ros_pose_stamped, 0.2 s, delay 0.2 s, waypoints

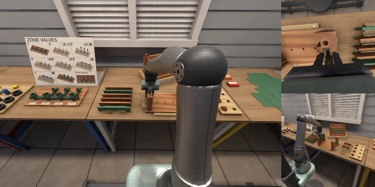R 520 95 921, 0 0 -100, -1 100 0, 30. Base. Camera 14 151 1446, 71 1 -71, 1 -100 0
pose: {position: {x: 0.5197, y: 0.0952, z: 0.9209}, orientation: {x: 0.003, y: -1.000, z: 0.001, w: 0.002}}
gripper: {position: 0.0299}
base: {forward: 0.0000, left: 0.0000, turn_left: 0.000}

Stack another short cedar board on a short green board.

pose: {position: {x: 0.5199, y: 0.0752, z: 0.9709}, orientation: {x: -0.045, y: -0.999, z: 0.000, w: 0.001}}
base: {forward: 0.0000, left: 0.0004, turn_left: 0.000}
